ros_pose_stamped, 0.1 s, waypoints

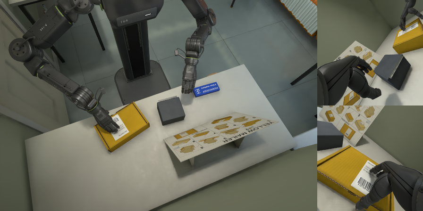R 477 -273 844, -9 19 -98, 97 23 -4, 81, tips 12 -8 104, 18 86 105, 3 93 104, -11 87 102, -23 85 87. L 461 113 898, 30 -17 -94, -80 49 -35, 53, tips 13 -6 104, 17 -72 106, 3 -72 105, -11 -72 102, -23 -74 91. Base. Camera 834 -171 1740, -36 14 -92, 36 93 0
right_pose: {position: {x: 0.4769, y: -0.2728, z: 0.8440}, orientation: {x: -0.620, y: -0.778, z: -0.047, w: 0.094}}
right_gripper: {position: 0.0806}
right_thumb: {thumb_x: 0.0123, thumb_y: -0.0076, thumb_z: 0.1040}
right_index: {index_x: 0.0182, index_y: 0.0862, index_z: 0.1053}
right_middle: {middle_x: 0.0033, middle_y: 0.0928, middle_z: 0.1043}
right_ring: {ring_x: -0.0108, ring_y: 0.0873, ring_z: 0.1023}
right_little: {little_x: -0.0231, little_y: 0.0849, little_z: 0.0874}
left_pose: {position: {x: 0.4605, y: 0.1127, z: 0.8985}, orientation: {x: -0.484, y: 0.857, z: -0.151, w: 0.091}}
left_gripper: {position: 0.0528}
left_thumb: {thumb_x: 0.0127, thumb_y: -0.0064, thumb_z: 0.1043}
left_index: {index_x: 0.0173, index_y: -0.0716, index_z: 0.1056}
left_middle: {middle_x: 0.0035, middle_y: -0.0721, middle_z: 0.1049}
left_ring: {ring_x: -0.0107, ring_y: -0.0722, ring_z: 0.1025}
left_little: {little_x: -0.0229, little_y: -0.0737, little_z: 0.0913}
base: {forward: 0.0000, left: 0.0000, turn_left: 0.000}

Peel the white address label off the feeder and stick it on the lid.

right_pose: {position: {x: 0.4760, y: -0.2728, z: 0.8434}, orientation: {x: -0.619, y: -0.779, z: -0.048, w: 0.093}}
right_thumb: {thumb_x: 0.0124, thumb_y: -0.0075, thumb_z: 0.1037}
right_index: {index_x: 0.0181, index_y: 0.0857, index_z: 0.1050}
right_middle: {middle_x: 0.0027, middle_y: 0.0900, middle_z: 0.1054}
right_ring: {ring_x: -0.0109, ring_y: 0.0869, ring_z: 0.1026}
right_little: {little_x: -0.0231, little_y: 0.0852, little_z: 0.0873}
left_pose: {position: {x: 0.4608, y: 0.1125, z: 0.8984}, orientation: {x: -0.484, y: 0.857, z: -0.151, w: 0.091}}
left_gripper: {position: 0.0523}
left_thumb: {thumb_x: 0.0126, thumb_y: -0.0062, thumb_z: 0.1048}
left_index: {index_x: 0.0172, index_y: -0.0712, index_z: 0.1053}
left_middle: {middle_x: 0.0033, middle_y: -0.0716, middle_z: 0.1050}
left_ring: {ring_x: -0.0108, ring_y: -0.0720, ring_z: 0.1025}
left_little: {little_x: -0.0230, little_y: -0.0746, little_z: 0.0913}
base: {forward: 0.0001, left: -0.0001, turn_left: 0.000}
